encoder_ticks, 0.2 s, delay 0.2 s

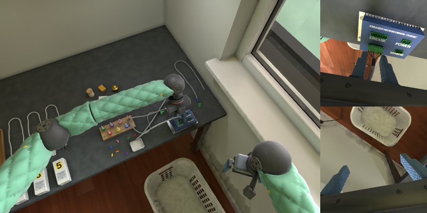R joints 100 75 -89 110 -84 99 -145, 674 -506 992, 0 0 -100, 0 100 0, 110. L joints 81 -2 -79 52 -80 90 95, 882 -248 831, -30 -27 -91, 66 -75 0, 27. Torso joints 548. Camera 469 -287 1722, 45 15 -88, 29 -96 -2
3182,2905,1039,3304,1088,3172,404,110,2967,2028,1144,2640,1133,3073,3125,27,548

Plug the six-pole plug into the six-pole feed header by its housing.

3181,2904,1038,3303,1087,3172,403,110,2958,2026,1139,2636,1129,3065,3120,27,548
